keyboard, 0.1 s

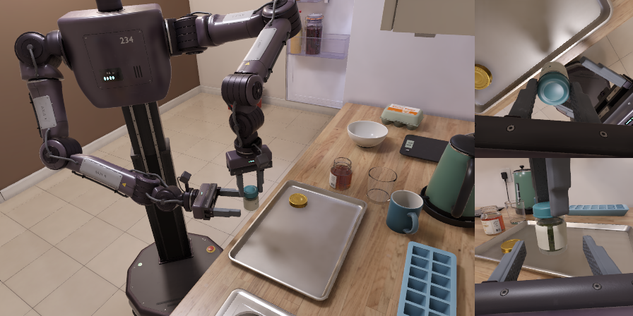R -35 596 706, 99 1 -17, -17 -1 -99, 73. L 0 545 701, 0 100 0, -97 0 -26, 42. Camera 684, -4 53 85, 100 7 0

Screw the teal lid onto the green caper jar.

R> a10 w2 L> d4 w11 q2 x9
